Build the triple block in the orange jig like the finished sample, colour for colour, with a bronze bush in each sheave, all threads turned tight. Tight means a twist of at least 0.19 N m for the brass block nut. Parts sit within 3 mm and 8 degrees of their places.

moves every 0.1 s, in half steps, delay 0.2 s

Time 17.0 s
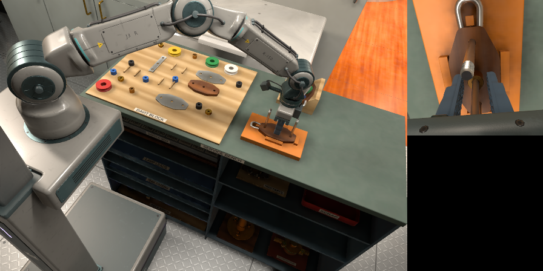C550 R574682419499600499541501591029e494586420

R488398509502502499500e472440511
R477408517500508500511e463440521
R452438537500516500500
R427468556500524500500
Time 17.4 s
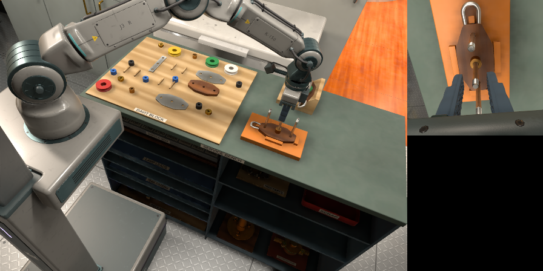C550 R572663420500600500543500591029e488573422

R414490565500528500500
R412500568500528500500
R414508565500528500500
R415512564500528500500
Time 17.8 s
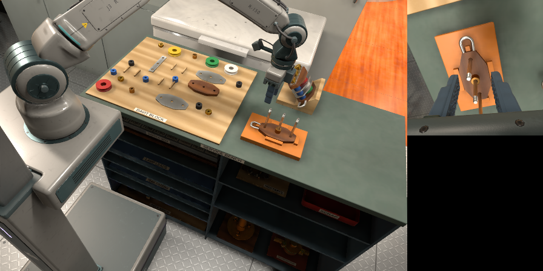C550 R557657432500600500558500582040e475561432

R415516564501528502500
R415520564501528502500
R415522564500528500500
R415524564500526500500
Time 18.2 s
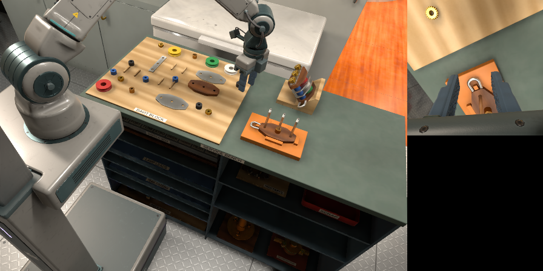C550 R538660445500600500573500568040e462555441

R415526564500526500500
R417528564500528500500
R417528564500528500500
R417528564501528502500e439508542
